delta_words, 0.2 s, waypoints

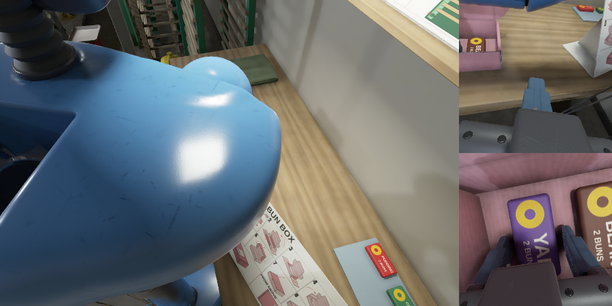R -42 947 811, 36 93 10, 28 0 -96, 72. L -232 807 544, 91 41 -4, -4 0 -100, 0. Base. Camera 970, -1 81 59, 100 1 0

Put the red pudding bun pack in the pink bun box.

R up 4 near 1 tipaway 0 L right 0 open 1 B500500500
